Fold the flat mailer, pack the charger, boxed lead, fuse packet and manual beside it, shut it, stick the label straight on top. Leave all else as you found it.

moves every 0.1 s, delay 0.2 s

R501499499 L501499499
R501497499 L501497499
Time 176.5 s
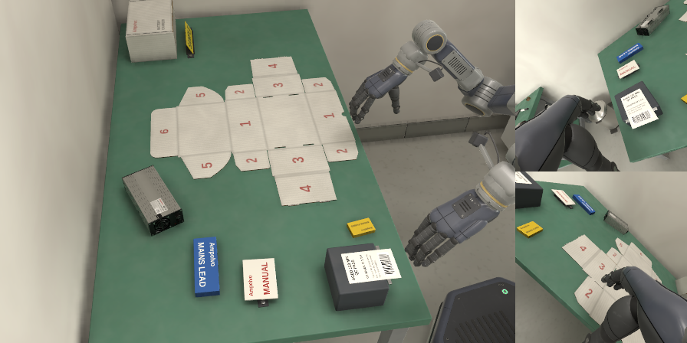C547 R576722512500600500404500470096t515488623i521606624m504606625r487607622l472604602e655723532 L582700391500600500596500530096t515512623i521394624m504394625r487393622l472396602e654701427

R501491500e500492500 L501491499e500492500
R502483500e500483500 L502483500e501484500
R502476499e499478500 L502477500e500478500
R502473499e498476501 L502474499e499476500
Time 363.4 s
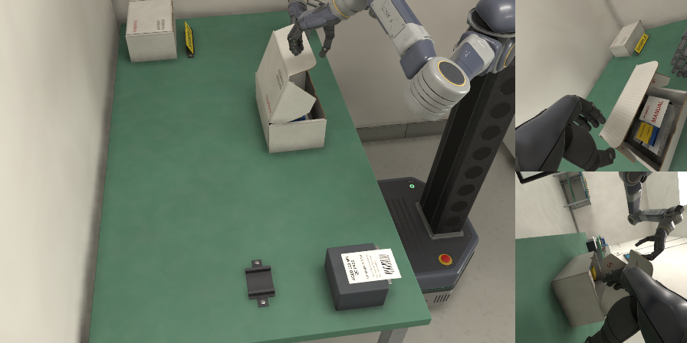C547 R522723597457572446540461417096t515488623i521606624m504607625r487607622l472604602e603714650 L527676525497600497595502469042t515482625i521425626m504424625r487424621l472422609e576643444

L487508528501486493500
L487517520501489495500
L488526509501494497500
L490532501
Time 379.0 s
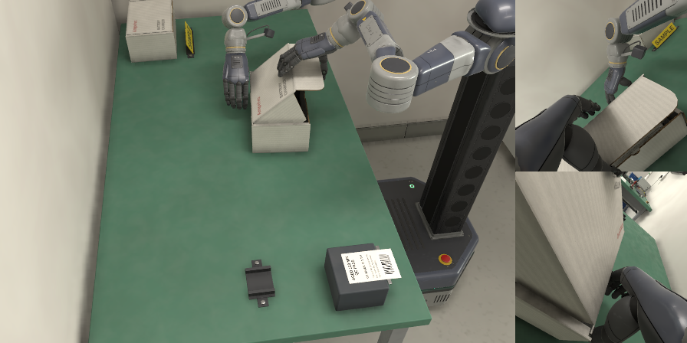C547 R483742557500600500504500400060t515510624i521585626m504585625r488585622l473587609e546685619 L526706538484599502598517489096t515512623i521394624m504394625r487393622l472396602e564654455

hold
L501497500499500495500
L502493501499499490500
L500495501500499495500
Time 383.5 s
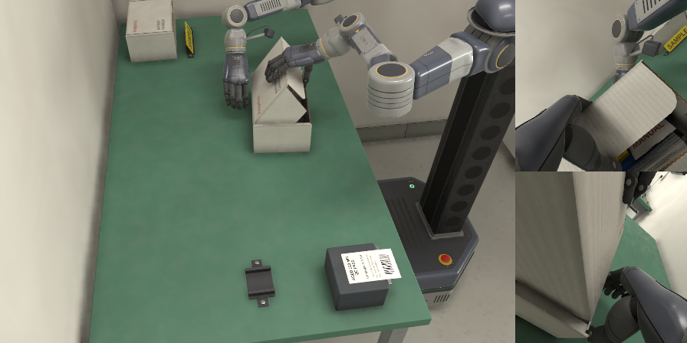C547 R483742557500600500504500400060t515509624i521584626m504585625r488585622l473587609e546685619 L517710537466594503593534491086t516501625i521401626m504399626r488403621l472402605e564659455

L509502499501500514500
L507503499501500511500
L506504500501501508500
L505504500501501506500e500506502
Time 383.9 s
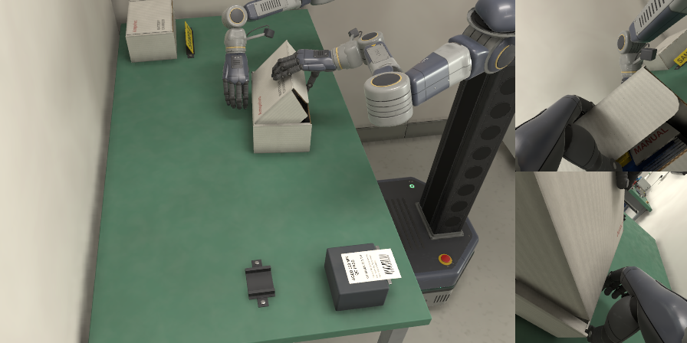C547 R483742557500600500504500400060t515509624i521584626m504585625r488585622l473587609e546685620 L520711537446584505584554492088t516503625i521401626m504398626r487402622l472402605e564666455

L504504499500500505500e499504502
L503502499500500503500e500503501
Li501502500m500500499r500501500e500499500
hold
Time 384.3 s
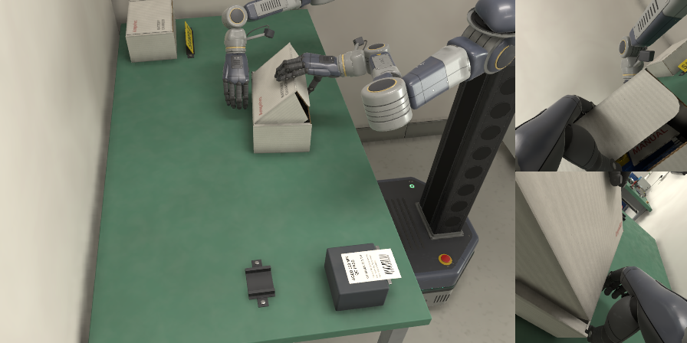C547 R483742557500600500504500400060t515509624i521584626m504585625r488585622l473587609e546685620 L521713537440580506579560492088t516503625i521401626m504398626r487402622l472402605e564668456

hold
hold
L497500500499501495500t498494501i499500500
L493501500498501488500t500498500i500499500
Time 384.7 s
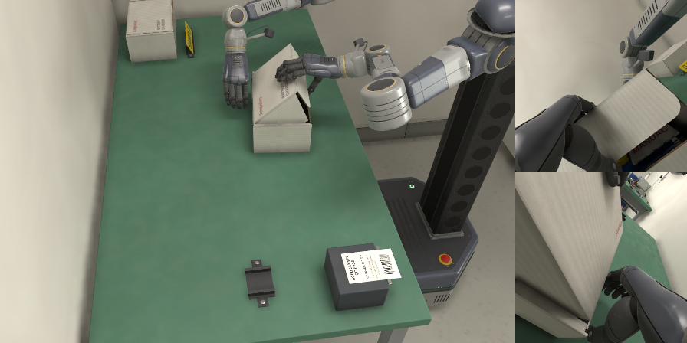C547 R483742557500600500504500400060t515509624i521584626m504585625r488585622l473587609e546685620 L521714537440580506579560492088t515503625i522403627m504398625r487403621l472402605e564668456

L490504500498500485500t500501500i500498500m500499500r500499500l500499500
L487507501498500485500t500502500i501498500m500497500r500497500l500498499
L487507501498500484500t499503500m500496500r500495500l500497498e498486501
L489507500498500484500e498487501
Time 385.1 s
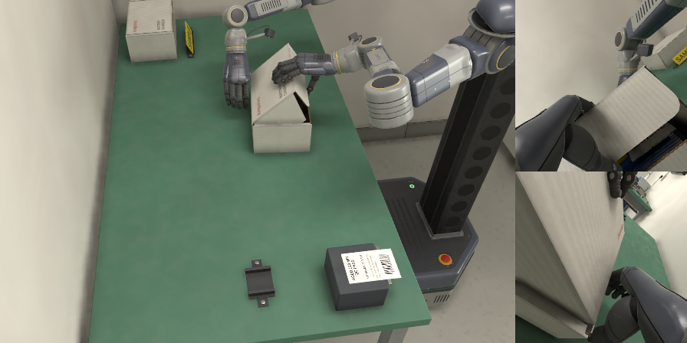C547 R483742557500600500504500400060t515509624i521584626m504585625r488585622l473587609e546685619 L518715537455589504589545491092t516506624i522401626m504398625r487403622l472401605e564664455

Re499499498 L491506500499501486500e498490502
L492506500499500487500t499497501
L494503500498500487500t499495501i500503501
L497500501499500487500t499494502i500505501
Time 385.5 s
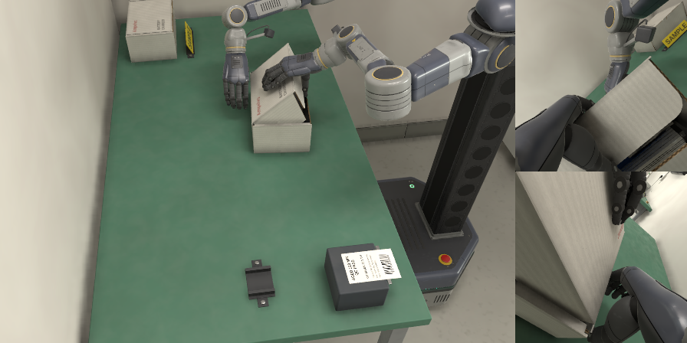C547 R483742557500600500504500400060t515509624i521584626m504585625r488585622l473587609e546684619 L514718537476597502597524490096t516512623i522397625m504394625r487398622l473401605e563659457

L500499501499500491500t499493502i500508502
Lt499493502i500509502
Lt499492502i500510502
L502502500500501499500i500510502
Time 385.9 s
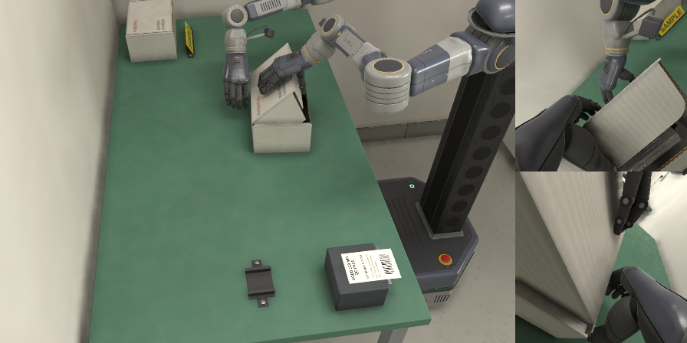C547 R483742557500600500504500400060t515509624i521584626m504585625r488585622l473587609e546684619 L513718537490600501599510490096t516511623i522395624m504394625r487398622l473402605e562657458

Lt500493502i500511502
Li500511502
Li500514503
Li500516503
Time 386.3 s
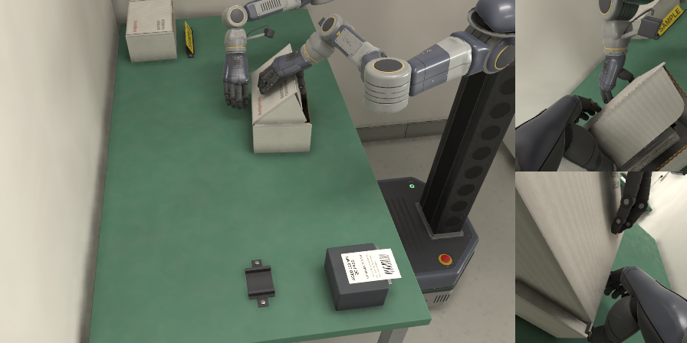C547 R483742557500600500504500400060t515509624i521584626m504585625r488585622l473587609e546684620 L513718537491600501599510490096t515508624i522399625m504394625r487398622l473402605e563657458

hold
hold
hold
hold
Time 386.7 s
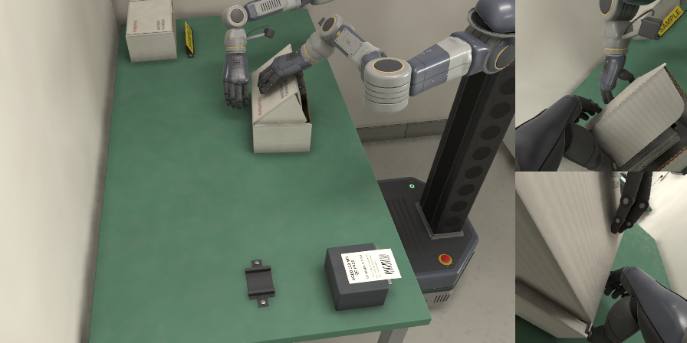C547 R483742557500600500504500400060t515509624i521584626m504585625r488585622l473587609e546684620 L513718537490599501599510490095t515508624i522401626m504394625r487398622l473401605e563657458

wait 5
Li501514502
hold
hold
hold
Lt499495501
Lt499498500i499507502m500503500r500504500l500504502
L501501500500499496500t499500500i499501500m500511500r500512500l500512504
L500500500499499495500t499501500i499499500m500512500r500512500
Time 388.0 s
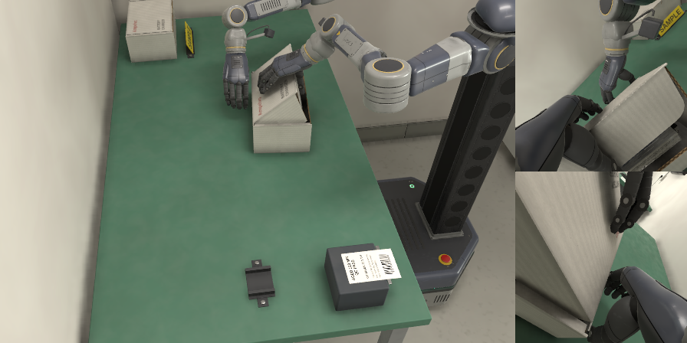C547 R483742557500600500504500400060t515509624i521584626m504585625r488585622l473587609e546684620 L513718537490599501599510490095t516508624i522401626m504394625r487399622l473402605e563657458

L501499499i499498499m500512500r500512500l500509502
L502498499t500493502i500501500m500499500r500497500l500498500e500495500
L503497499t500488503i500505501m500499500l500491498
L504495499500500500500i500504501
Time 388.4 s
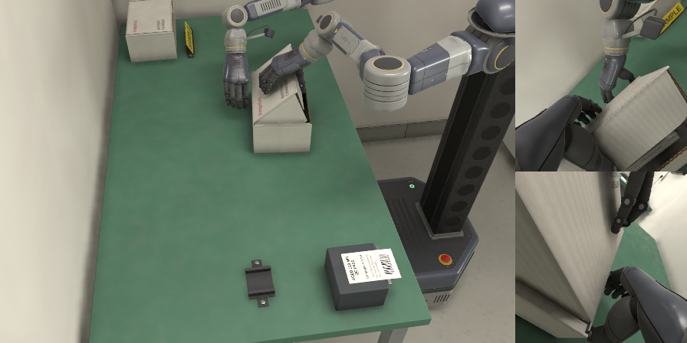C547 R483742557500600500504500400060t515509624i521584626m504585625r488585622l473587609e546684620 L513717537494600500599506490095t515511623i521399625m504403625r487409622l473413609e562655458

L504495499t499491502m500502500r501500500
L504496499500500501500t499495501i500504501
L504496500500499503500i500505501r500501500
L504496500501500504500r500501500
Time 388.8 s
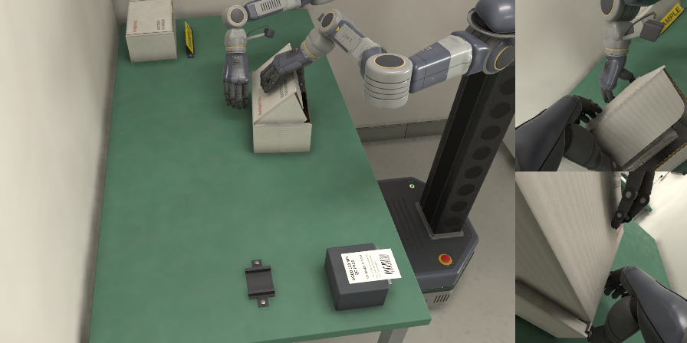C547 R483742557500600500504500400060t515509624i521584626m504585625r488585622l473587609e546685620 L514716537493600500599507490088t516504625i521400626m504402625r488406622l473406607e563654458

L505496499501500504500l499499500
L505497499500500505500t499495501
L505498499500500506500i500501500r500501500
L506499499500500506500m500501500
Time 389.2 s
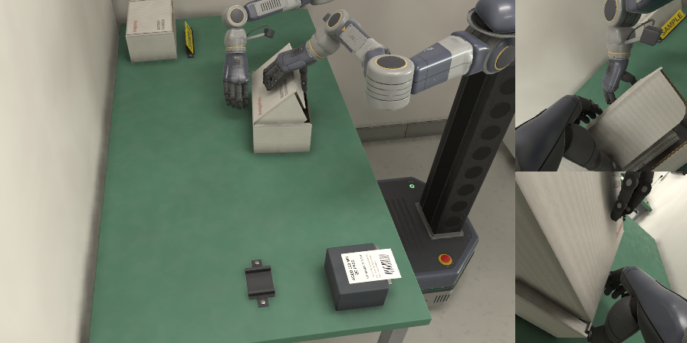C547 R483742557500600500504500400060t515509624i521584626m504585625r488585622l473587609e546685620 L515714537486599501599514491086t515504625i521404626m504403625r488406622l473405607e563654457

L506499499501500508500t500496501
L507499499501500510500t500496500e501503498
L508500499501500511500
L508500500501500513500
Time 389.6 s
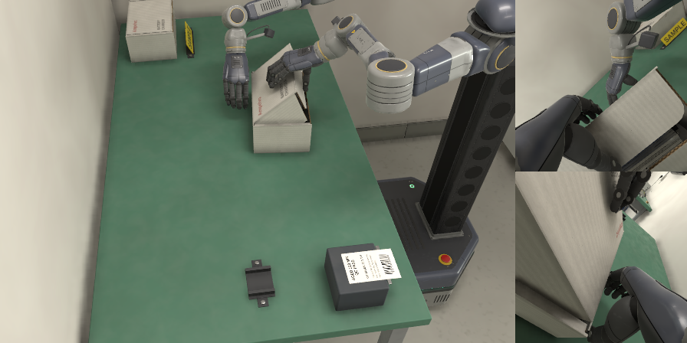C547 R483742557500600500504500400060t515509624i521584626m504585625r488585622l473587609e546685620 L517714537474597502596526491083t516502626i521404626m504404625r488407622l472405607e564656456

L507501500501500512500t499497500i500501500m500501500r500501500l500501500
L504501500500500507500i500502500m500502500
L501500500500500502500
L501500500t499497500r500501500l500501501
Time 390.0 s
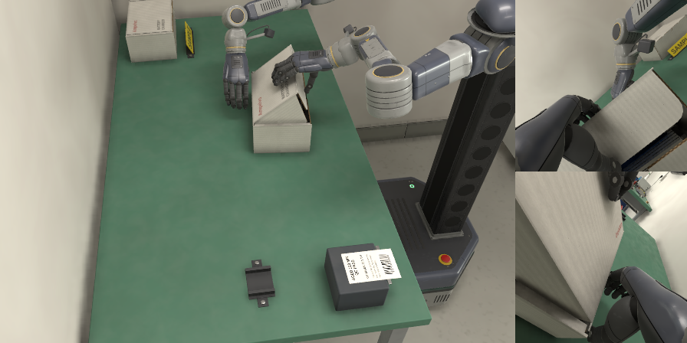C547 R483742557500600500504500400060t515509624i521584626m504585625r488585622l473587609e546685620 L519714537459591503591541492080t516500625i521405626m504405625r488408622l472406607e564660456

Lt500496500i500501500m500501500
hold
L501499500500500501500i500501500m500501500r500501500
L503500500500500506500t499496500i500501500m500502500l500501500
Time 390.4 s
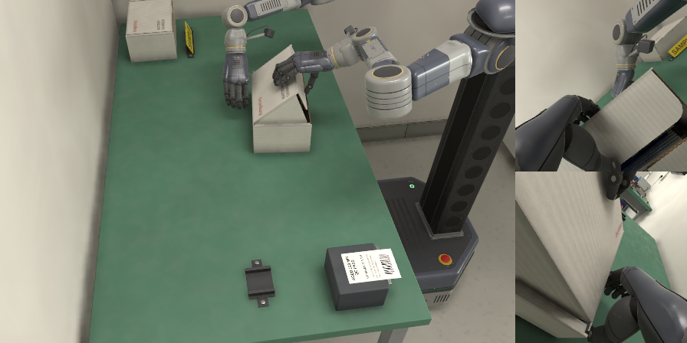C547 R483742557500600500504500400060t515509624i521584626m504585625r488585622l473587609e546685620 L519714537460591503591540492078t516499625i521407626m504406625r488408622l472407608e564660456

R502499500 L505501499501500511500
L506502499502500513500t500496500i500501500r500501500l500501501
L507503499501500514500t500496500i500502500m500502500l500501501e498512503
L505503500501500511500l500502501
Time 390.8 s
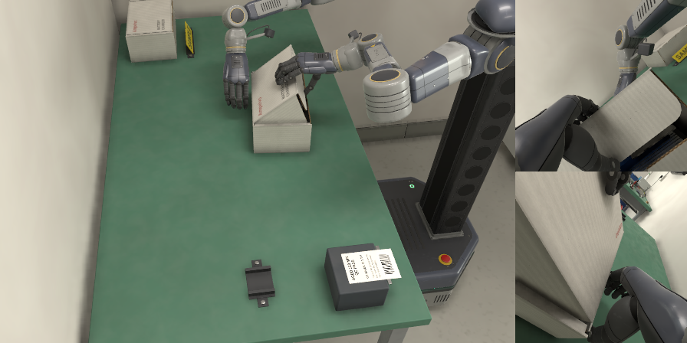C547 R483742557500600500504500400060t515509624i521584626m504585625r488585622l473587609e546685620 L521714536448585505585552493074t516497625i521408626m504408625r488409622l473408608e564664456

L503503500501500506500t499496500i500502500m500502500r500501500l500502501
L503504500500500504500i500502500m500502500l500502501
L503504500500500505500
Lt500496500i500503500m500502500r500501500l500502500
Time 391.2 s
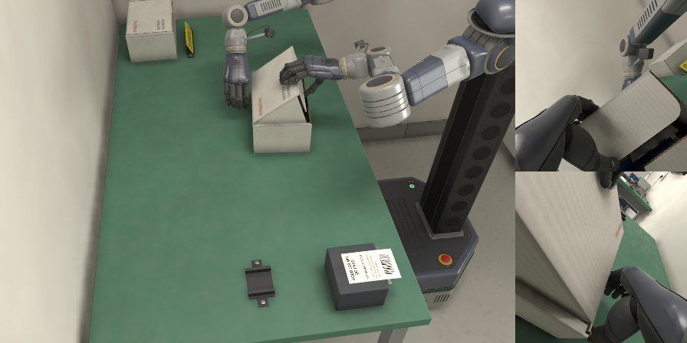C547 R483742557500600500504500400060t515509624i521584626m504585625r488585622l473587609e546685620 L522715536438578506578562493070t515495625i521409626m504410625r488410622l473410609e563667458

hold
hold
Lt500496500m500502500r500501500l499499499
Li500503500l499498499
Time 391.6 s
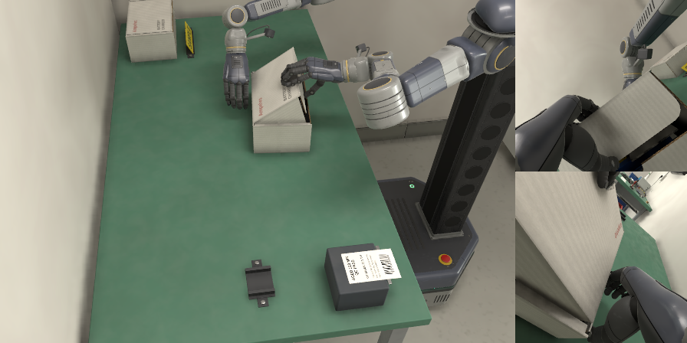C547 R483742557500600500504500400060t515509624i521584626m504585625r488585622l473587609e546685620 L522715536436577506576564493068t515494625i521411626m504412625r488411621l473416611e563669458

Lt500495500
L502500500r500501500l499493498
R502499500
Lt500495500i500504500m500502500l499494498
Lr500501500
hold
Lt500495500m500502500
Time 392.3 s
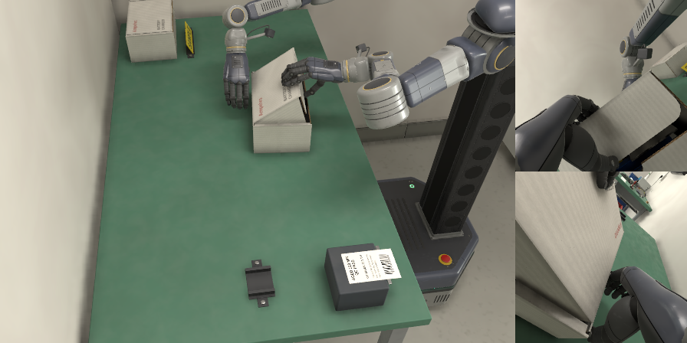C547 R483742557500600500504500400060t515509624i521584626m504585625r488585622l473587609e546685620 L522716536436577506576564493067t515493625i521411626m504412625r488412621l473412609e563669458

hold
Lr500501500
Lt500495500i500504500m500502500
hold
Lt500494500m500503500
Lr499501500
hold
L498500499500500497500t500497500i500502500m500501500l500498500
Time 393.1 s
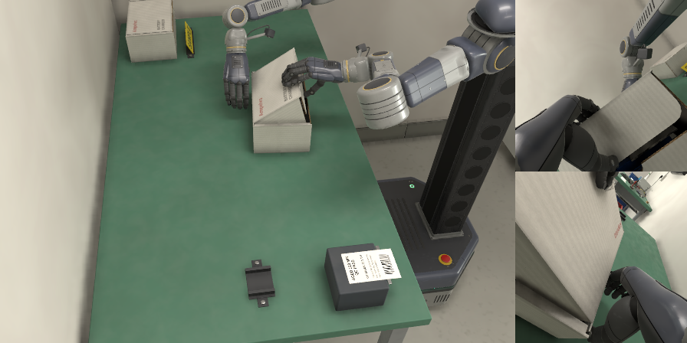C547 R483742557500600500504500400060t515509624i521584626m504585625r488585622l473587609e546685620 L522716536436577506576564493065t515493625i521412626m504413626r488414621l473413610e563669458

L493501499499500491500t500501500i500501500m500499500r501499500l500499500
L490501500498500486500i500499500m500499500r501499500l500501500e501484495
L490500500498500483500t499499500e501481495
L491500500499500483500e501482497
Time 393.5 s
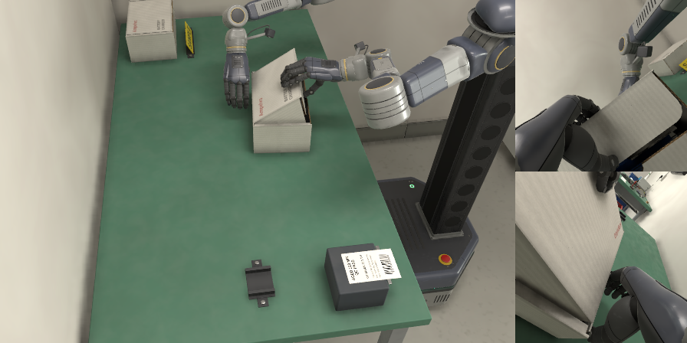C547 R484742557500600500504500400060t515509624i521584626m504585625r488585622l473587609e546685620 L521716536444582505582557493066t516494625i521413626m504413626r488414622l473412610e563665457

L493500500499500484500t499500500i500499500r499499500l499497499
L496500500499500487500t499495500i500502500m500502500r499504500l499501499
L499502500t500491500i500504500
L501505500
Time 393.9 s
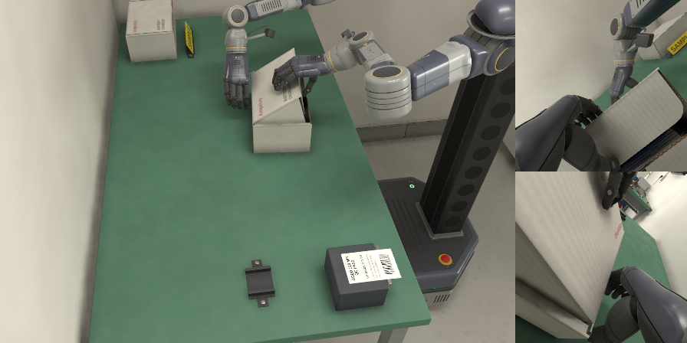C547 R483742557500600500504500400060t515509624i521584626m504585625r488585622l473587609e546685620 L518717536466594503594534492071t516497624i521411626m504412625r488413622l473413609e564658456

L503507499500500502500
L505508499500500505500m500502500
L505508499500500506500t500494500
L505506500500500504500
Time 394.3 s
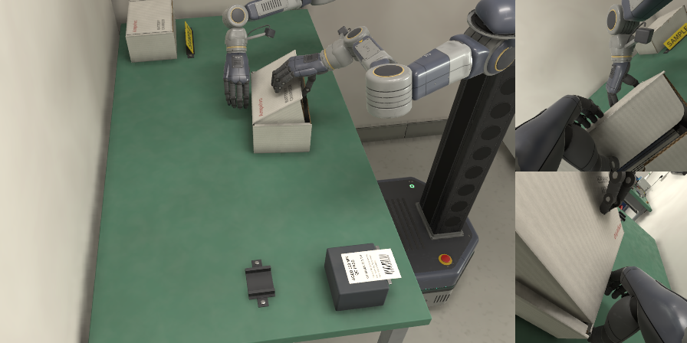C547 R484742557500600500504500400060t515509624i521584626m504585625r488585622l473587609e546685620 L518718536466594503594534492067t516494624i521412625m504413625r487417622l473415609e564661456

L504503500500500502500t500495500i500502500
Lt499497500i500501500m500501500
Lt499499500
Li500501500
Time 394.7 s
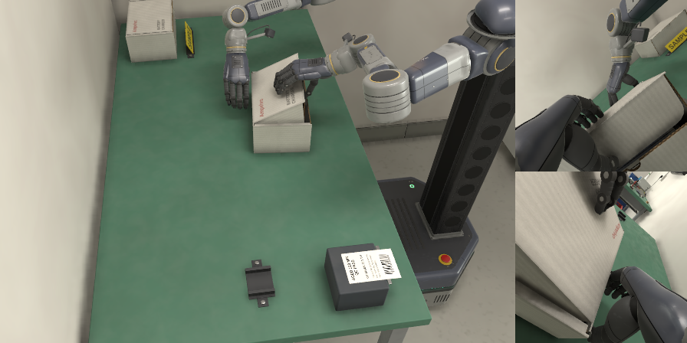C547 R483742557500600500504500400060t515509624i521584626m504585625r488585622l473587609e546685620 L519720537461592503592539491066t516494624i521412625m504413625r487417622l473415609e563663456

Lt500499500m500501500
Li500501500
Lt500497500r501500500
Lt500495500
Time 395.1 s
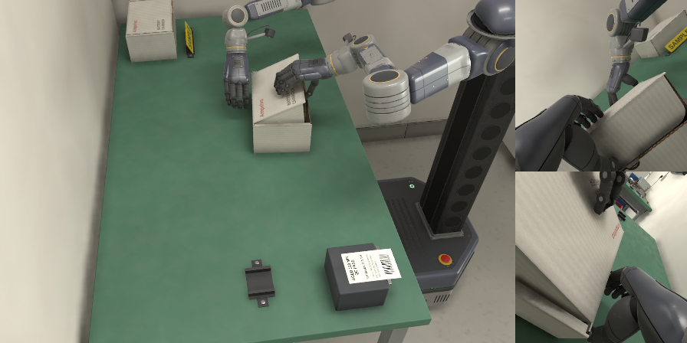C547 R483742557500600500504500400060t515509624i521584626m504585625r488585622l473587609e546685620 L519720537461592503592539491069t516496624i521411625m504413625r487417622l473415609e563663456

L501501500500500499500
L505501500500502494500
R500497501 L510502500499504489500t499496500r499500500e503488495
R497490507500501500500 L513502501498503485500t499497500e500485498
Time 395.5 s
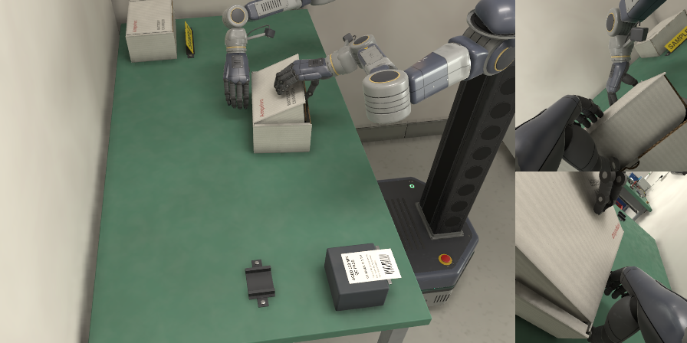C547 R483742557500600500504500400060t515509624i521584626m504585625r488585622l473587609e546685620 L520720537463593503592537491069t516496624i521411625m504412625r488416622l473415609e564662456

R494482514e498494500 L515503501498501484500e499488501
R495477523500501501500e499491510 L517506502499500486500t500501500m500501500r500495500l500497501e499494502
R498473529499501501500e504487521 L516509501499500489500
R501470536498502502500 L514511501499500492500
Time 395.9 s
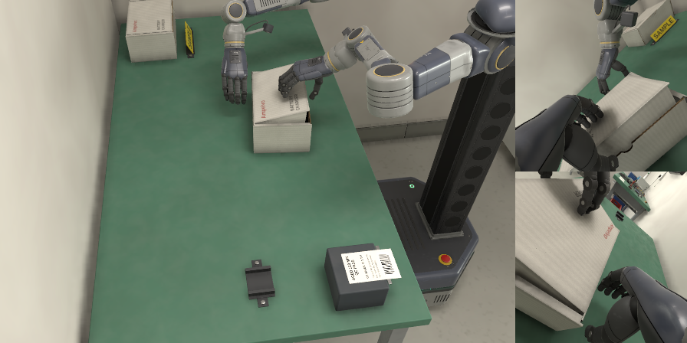C547 R481736561500600500504500400060t515509624i521584626m504585625r488585622l473587609e546682623 L526722537484599502598517488066t515493624i521412625m504411625r487416622l473415609e564657456

R505469541498502502500 L511511501499500494500m501502500l500498499
R508469542499502502500 L507507500m501503500
R512471539499503503500
R521475535499504503500e524497536
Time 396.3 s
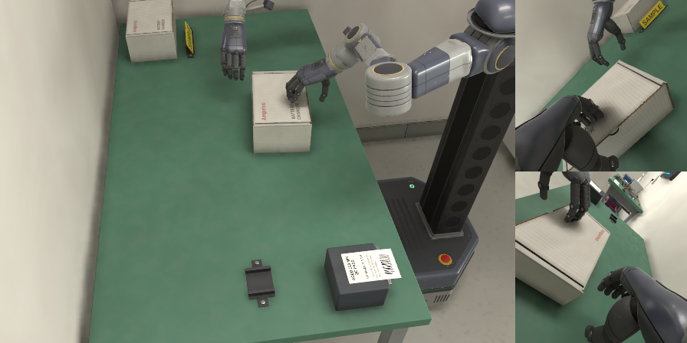C547 R482723578496600497501497400060t515509624i521584626m504585625r488585622l473587609e551678637 L531726537495600501599505487067t515494624i521412625m504411625r487412622l473412610e563658456

R531479533500505503500e531499539 Lm500503500
R538482530501507503500e537504538
R542484528501508503500e541507534
R543484527501508503500e544506530
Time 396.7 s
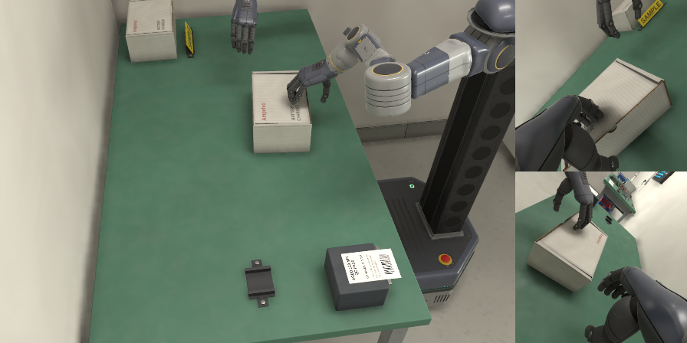C547 R492713594491600497494497400060t515509624i521584626m504585625r488585622l473587609e565679654 L532726537495600501599505487067t515494624i521412625m504412625r487412622l473413610e563659456

R539486523500507503500e541504524
R524492513e523502512
Re506501503
hold
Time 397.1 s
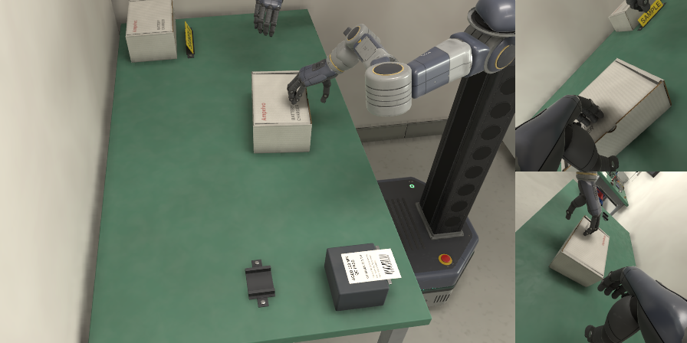C547 R509707605485599499482497402060t515509624i521584626m504585625r488585622l473587609e582681665 L532726537495600501599505487066t515494624i521412625m504413625r487412622l473413610e563658456

hold
Lm499499501
Lt500498500i500501500m499501501r500501500l499497499
L501492499t500490500i500509500m499509500r500509500l499505499
